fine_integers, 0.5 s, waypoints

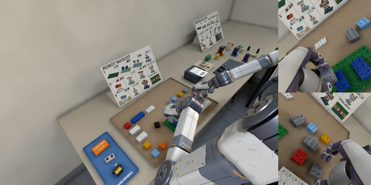R 422 -236 55, 0 0 -100, 100 8 0, 48, tips 15 15 124, 24 78 125, 6 78 125, -10 40 66, -22 39 60. L 427 20 69, 0 0 -100, -100 -1 0, 26, tips 15 -26 124, 23 -67 125, 7 -67 125, -10 -41 57, -21 -40 52. Base. Camera 114 481 784, 58 -45 -68, -66 -74 -8
42211,-23613,5450,-21322,-23036,67,4800,1512,1516,12429,2368,7799,12546,598,7833,12495,-984,4040,6602,-2163,3899,5953,42658,2043,6868,22345,-22067,31,2570,1469,-2625,12410,2315,-6684,12535,693,-6706,12499,-1008,-4139,5674,-2139,-4036,5167,0,0,0

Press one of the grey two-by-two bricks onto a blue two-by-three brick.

42226,-23579,5433,-21320,-23036,60,4820,1527,1505,12429,2366,7814,12548,595,7897,12526,-992,4071,6612,-2146,3904,5953,42605,671,5875,22390,-22010,55,1118,1869,-5625,11310,2158,-5141,12021,545,-5235,11894,-1038,-4165,5650,-2133,-4125,5074,3,-17,2
